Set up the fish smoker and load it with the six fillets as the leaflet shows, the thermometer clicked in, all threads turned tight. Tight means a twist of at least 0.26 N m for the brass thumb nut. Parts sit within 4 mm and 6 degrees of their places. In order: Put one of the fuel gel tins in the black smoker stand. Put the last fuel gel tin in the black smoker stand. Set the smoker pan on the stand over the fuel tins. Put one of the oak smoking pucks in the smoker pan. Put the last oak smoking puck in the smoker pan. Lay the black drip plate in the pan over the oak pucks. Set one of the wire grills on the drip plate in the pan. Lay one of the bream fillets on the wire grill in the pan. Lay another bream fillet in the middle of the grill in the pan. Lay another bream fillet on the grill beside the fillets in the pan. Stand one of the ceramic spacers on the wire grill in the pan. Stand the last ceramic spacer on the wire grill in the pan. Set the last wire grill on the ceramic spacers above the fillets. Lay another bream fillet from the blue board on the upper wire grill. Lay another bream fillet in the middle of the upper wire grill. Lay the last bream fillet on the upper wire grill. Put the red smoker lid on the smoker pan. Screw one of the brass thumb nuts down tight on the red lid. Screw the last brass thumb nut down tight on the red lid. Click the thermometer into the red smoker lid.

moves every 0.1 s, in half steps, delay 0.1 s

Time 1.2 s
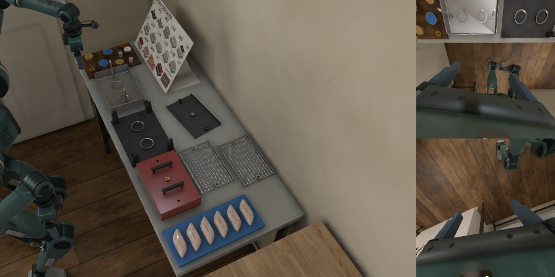C551 R386826422500600500477500597110e334781369 L380801593499600499524500403110e309743614

hold
B503500502
B512499506
B524498511
B536497516
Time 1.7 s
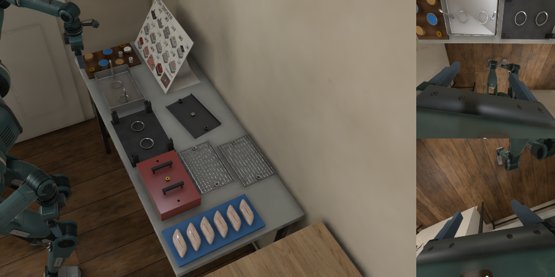C551 R390825423500600500476500597110e337781369 L382800594500600500525500403110e310743615

B545496521
B553496525
B559496528
B563496530
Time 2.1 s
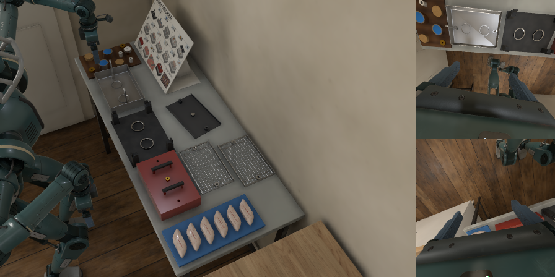C551 R415826433500600500469500595110e364781375 L396801603500600500532500405110e321743619

B564495530
B562495529
B559496528
B554497526
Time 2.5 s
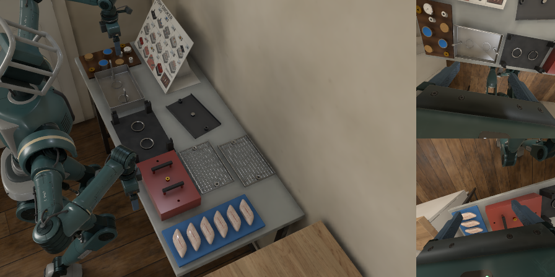C551 R449826449500600500461500592110e403781387 L414801617499600499540500408110e338743625

B546497522
B536497517
B525497512
B513499507
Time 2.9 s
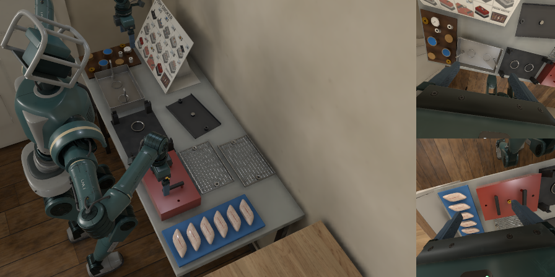C551 R470826462500600499455500589110e431781398 L425801627499600499546500411110e349743631

hold
hold
hold
hold
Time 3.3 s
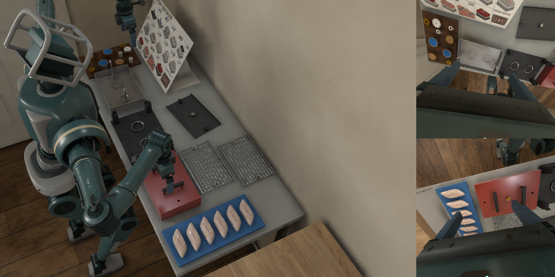C551 R472826464500600499454500589110e435781400 L425801628500600499547500412110e351743633

hold
hold
hold
hold
L496500508
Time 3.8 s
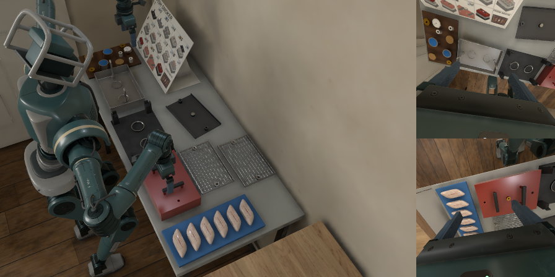C551 R472826464500600500454500589110e435781400 L425801628500600499547500412110e351743632

L487500522502502499500e485502499
L478500538506504498500e472502500
L468500551507506497500e464504501
L457502561507508497500e455508500
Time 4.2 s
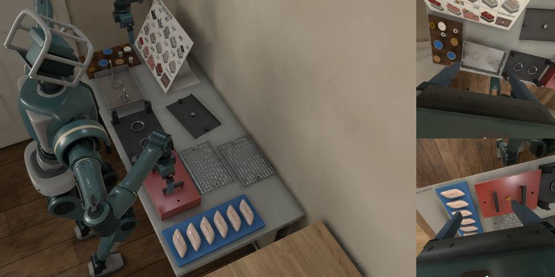C551 R472826464500600500454500589110e435781400 L422801634501600502545501411110e348743633

L447508569506510500500e447514501
L438512574506512500500e443520502
L432520575506514500500e439524502
L426528570505518502500e439530502
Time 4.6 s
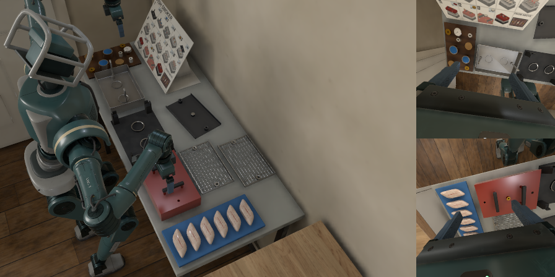C551 R472826464500600500454500589110e435781400 L410803650503600506537505407110e336747633

L424538565503522503500e441538503
L427548555501526504500e446544503
L434556546500528504500e450548504
L442560534498530505500
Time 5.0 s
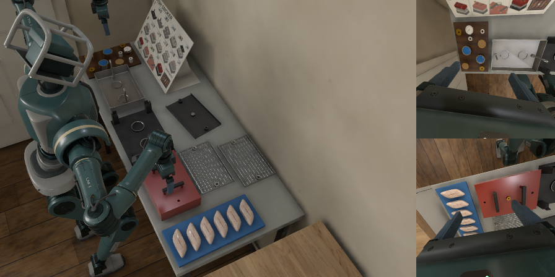C551 R472826464500600500454500589110e435781400 L394812663503600507519506402110e323755634

L452564525498532505500
L461564517497534503500e472550506
L474560510495532504500e483552511
L482556504495530504500e489546511
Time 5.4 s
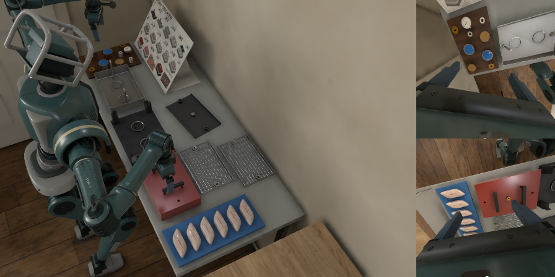C551 R472826464500600500454500589110e435781400 L384826667502600503494503400110e315766635

L490550502497528503500e493538509
L495538498499526503500e496532508
L497528497499520503500e500524506
L499520498498512501500e501514504
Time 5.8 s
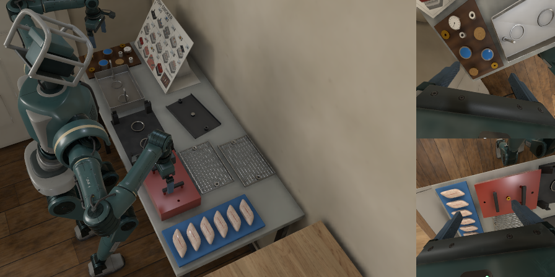C551 R472826464500600500454500589110e435781400 L382836667500600501473501404110e313775637

L499510498498506501500
hold
L500500500
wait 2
L500520500500500500460
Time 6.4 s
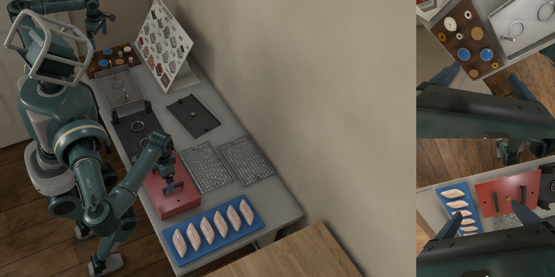C551 R472826464500600500455500589110e435781400 L382838667500600500469500405110e313777637

L500544500500500500460
L498570501500500500460
L499584503502500499465
L501586502
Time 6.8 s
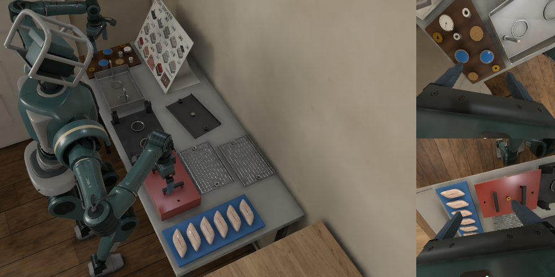C551 R472826464500600500454500589110e435781400 L382847667500600500469500405092e314778638

L500578500500500500500
L500558500
L500538500
L500518500
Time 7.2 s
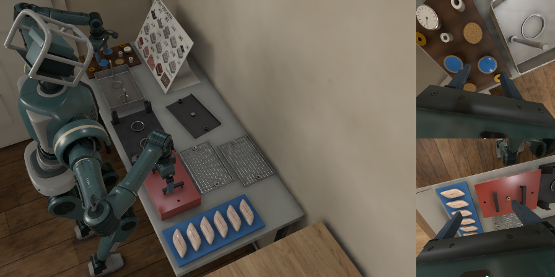C551 R472826464500600500454500589110e435781400 L382864667500600500469500405066e317783640

L500506500
hold
hold
L500516496
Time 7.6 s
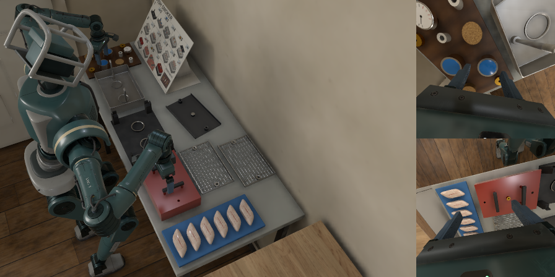C551 R472826464500600500454500589110e435781400 L382866667500600500470500405066e317784641

L499534492
L500542494
L499536498
L500520500
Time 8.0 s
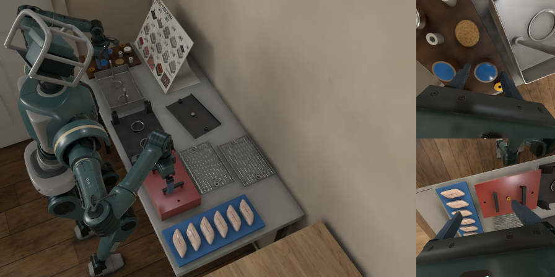C551 R472826464500600500454500589110e435781400 L382873666500600500470500405066e318786642

L501506502
hold
L500500500500500500480
hold
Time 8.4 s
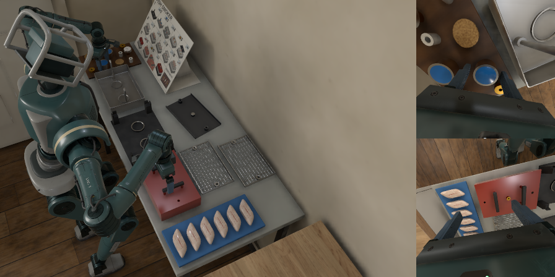C551 R472826464500600500454500589110e435781400 L382875666500600500470500405066e319787642

hold
hold
hold
hold
L500474500500500500495
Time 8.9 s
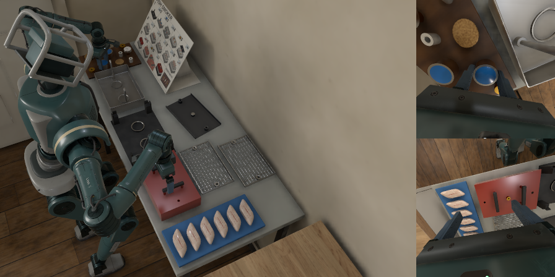C551 R472826464500600500454500589110e435781400 L382875666500600500470500405049e319787642

L500444500
L501418497
L505402490
L512400476500504500500
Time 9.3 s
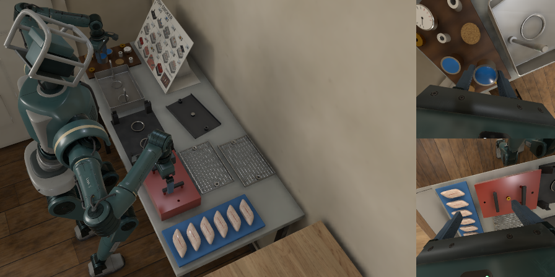C551 R472826464500600499454500589110e435781400 L383861666500600500470500405049e317782640

L521410458500508500500
L534428436498512501500
L541446423498514501500
L548468412498516501500
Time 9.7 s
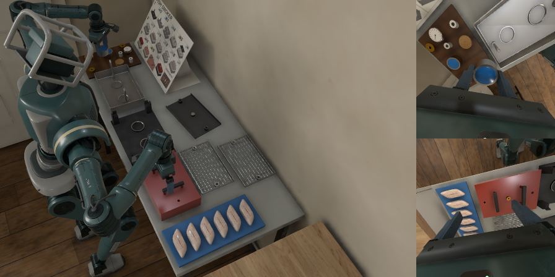C551 R472826464500600499454500589110e435781400 L388843655500600500463500407049e315779638

L550482406500516500500
L550496406500518500500
L550504406498518501500e575600530
L550508406498516501500e589600522
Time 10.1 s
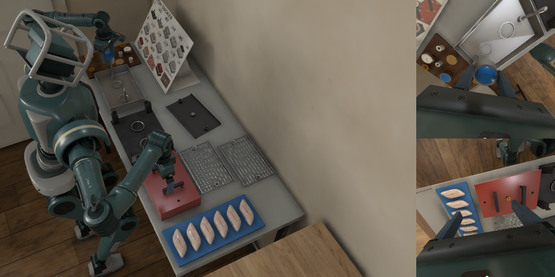C551 R472826464500600499454500589110e435781400 L399840634500600501451500413049e323793644

L552510406499516498500e601574513
L552512404497518499500e602546509
L550510405498518501500e605524506
L550512405498518501500e609510500
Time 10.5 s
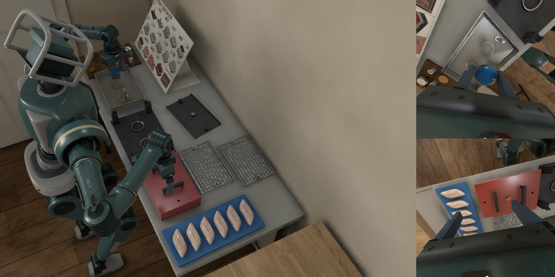C551 R472826464500600499454500589110e435781400 L410841614500600500440500420049e344810648

L552512404500518500500e608496498
L552510404499516498500e611486488
L550510405497516499500e606476482
L550510405498518501500e609468472
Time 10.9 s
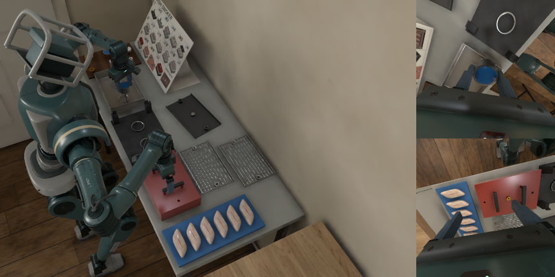C551 R472826464500600499454500589110e435781400 L421844593500600501430501429049e369810647

L550510405498518501500e606462464
L550510405497518499500e604476448
L550510406499518498500e598498438
L550514406499516498500e591506430
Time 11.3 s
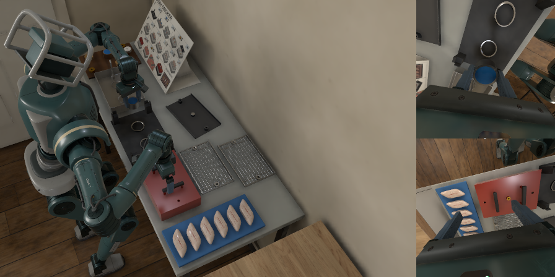C551 R472826464500600499454501589110e435781400 L432846572500600501421500439049e394803639

L549520407498516501500
L547530410498516501500
L544544417497516499500
L534562436499512498500
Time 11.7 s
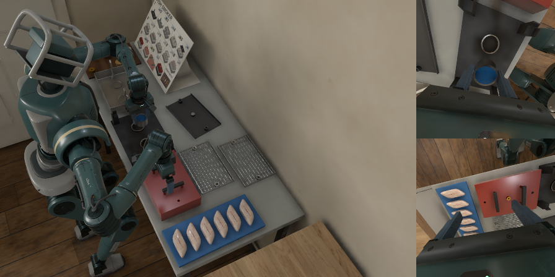C551 R472826464500600499454500589110e435781400 L443852552499600501414500449049e412805623

L524572455499508498500
L513564478
L504546494
L498524501
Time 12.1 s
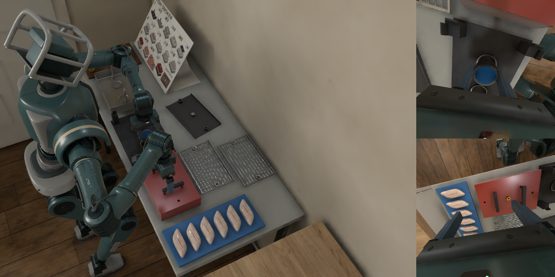C551 R472826464500600499454500589110e435781400 L447866544500600500411500454049e417812613

hold
hold
hold
L497518503
L494536507501502502500
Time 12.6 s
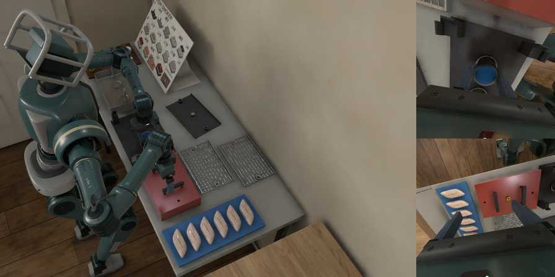C551 R472826464500600500454500589110e435781400 L447868544500600500411500454049e417814613

L495538504
L498530501
L498518501
L500506500499500498513
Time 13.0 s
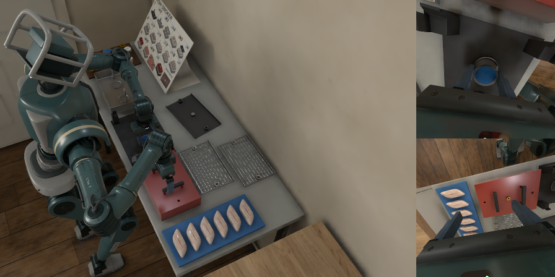C551 R472826464500600500454500589110e435781400 L446875544499600500411500454049e415818613

hold
L500502500
hold
hold
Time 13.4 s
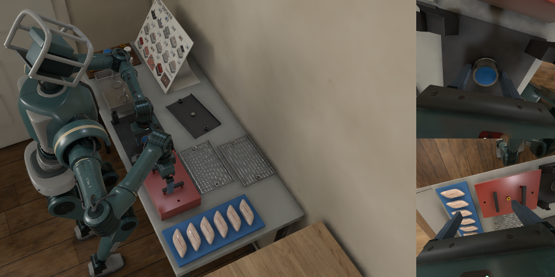C551 R472826464500600500454500589110e435781400 L446876544500600500411500454062e415818613

hold
L499474503
L495446510500500500504
L485432535
L474432561
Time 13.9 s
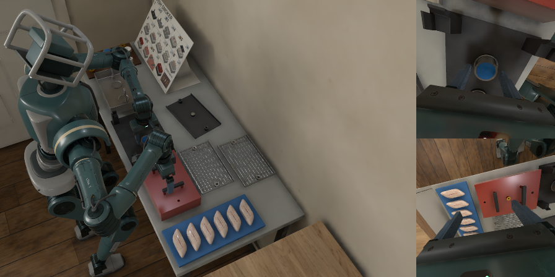C551 R472826464500600500454500589110e435781400 L445870545500600500411500455066e415815615

L464442582
L460458594e433470578
L458472599e422472576
L459478601e411476572
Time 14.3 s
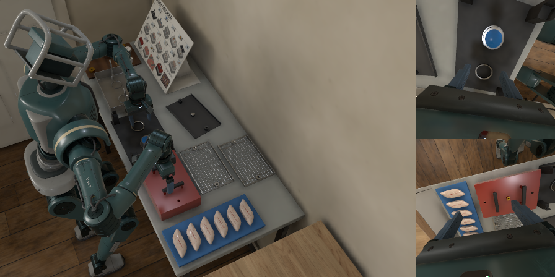C551 R472826464500600500454500589110e435781400 L438858562500600500411500454066e404808630

L459484601e404478564
L457488602
L457488602
L457490602
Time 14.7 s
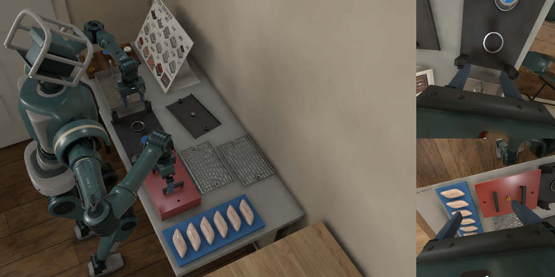C551 R472826464500600500454500589110e435781400 L429854584500600500411500454066e383803644

L457490602501500502500
L457490602
L455490602
L457490602
